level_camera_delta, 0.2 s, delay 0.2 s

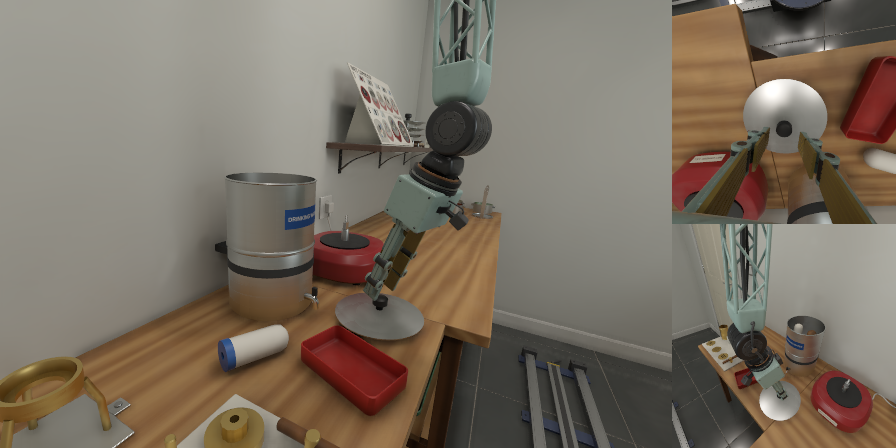R 119 287 628, -25 94 23, -68 -1 -73, 57. Camera 372, 1 25 97, 100 -6 0

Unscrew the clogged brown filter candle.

R472417510483551506497
